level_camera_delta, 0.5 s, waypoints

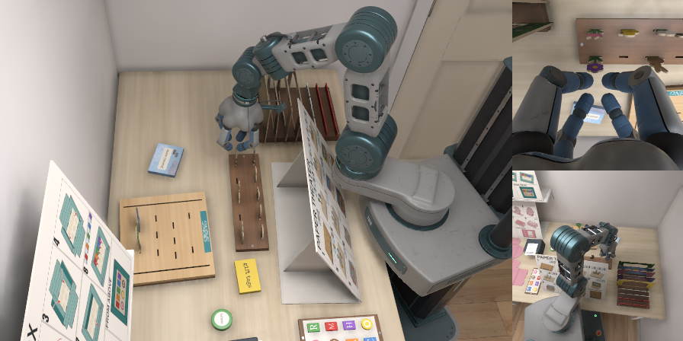R 20 1097 899, -11 99 -1, -63 -8 -77, 23, tips 0 -21 157, 21 0 157, 0 21 157, -21 0 157. Base. Camera 2017, 6 80 59, 100 -7 0

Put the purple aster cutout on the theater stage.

R507511505500500499500t500501500i500500500m500500500r500500500 B500500500
